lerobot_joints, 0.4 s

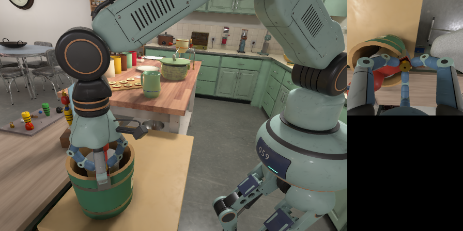R joints -6 43 71 -2 57 -30, 594 57 887, 0 -1 -100, 81 59 -1, 28, tips 0 -22 133, 19 11 133, -19 11 132. Torso joints 247. Base. Camera 546 390 1189, -28 -85 -45, -96 28 7
{"j1.pos": -5.6, "j2.pos": 42.6, "j3.pos": 70.9, "j4.pos": -1.8, "j5.pos": 57.4, "j6.pos": -29.8, "grip.pos": 19, "thumb_x.pos": 0.0, "thumb_y.pos": -22.0, "thumb_z.pos": 132.7, "index_x.pos": 19.0, "index_y.pos": 10.8, "index_z.pos": 132.5, "middle_x.pos": -18.6, "middle_y.pos": 10.8, "middle_z.pos": 132.5, "t1.pos": 247.1, "forward.pos": 0.0, "left.pos": 0.0, "turn_left.pos": 0.0}

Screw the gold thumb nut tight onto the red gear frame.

{"j1.pos": -5.5, "j2.pos": 42.6, "j3.pos": 70.9, "j4.pos": -1.5, "j5.pos": 57.3, "j6.pos": -85.0, "grip.pos": 19, "thumb_x.pos": 0.0, "thumb_y.pos": -21.9, "thumb_z.pos": 132.7, "index_x.pos": 18.3, "index_y.pos": 10.7, "index_z.pos": 132.7, "middle_x.pos": -18.5, "middle_y.pos": 11.0, "middle_z.pos": 132.2, "t1.pos": 247.1, "forward.pos": 0.0, "left.pos": 0.0, "turn_left.pos": 0.0}
